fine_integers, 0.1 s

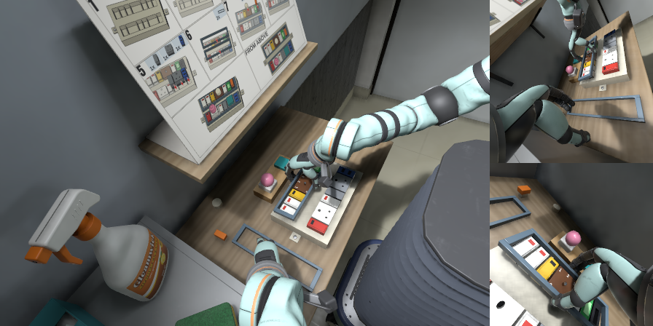R 428 45 60, -16 1 -99, 99 0 -16, 54, tips 13 5 105, 17 71 105, 3 71 105. L 373 294 123, 0 0 -100, -71 71 0, 51, tips 13 -7 105, 18 -71 106, 4 -70 105. Base. Camera 269 408 671, 43 -44 -79, -82 -56 -14
42835,4499,6031,-21356,-21357,1593,5356,1321,480,10476,1737,7072,10545,292,7120,10545,37340,29430,12303,-12005,28996,-55,5051,1273,-748,10460,1795,-7068,10557,375,-7049,10546,0,0,0

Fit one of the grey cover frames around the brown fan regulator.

42582,4527,5876,-21356,-21367,1483,3867,1360,2632,10271,1689,5593,10410,313,6372,10446,37344,29399,12309,-12003,28996,-50,5039,1269,-779,10460,1818,-7016,10558,377,-7031,10543,-1,-1,-1
